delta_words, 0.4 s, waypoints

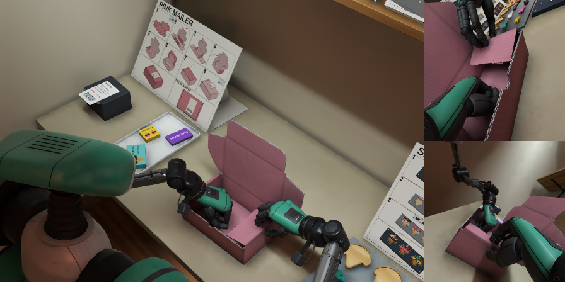R 135 1171 938, -38 86 35, -62 -52 59, 18, tips 16 30 125, 21 63 125, 4 63 126, -13 63 121, -28 65 109. L 18 1258 1014, 3 100 -2, -100 3 -2, 0, tips 34 -66 101, 19 -42 64, 5 -40 64, -10 -37 58, -22 -38 54. Base. Camera 1250, 0 68 73, 100 0 0

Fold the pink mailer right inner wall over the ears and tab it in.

R left 3 down 13 away 5 tipnear 11 tipright 12 close 4t499503500i500500500m500500500r500501500l500500500 L left 5 down 14 away 1 tipleft 2t499519514i500500500m500501500r500500500l500500500 B500500500
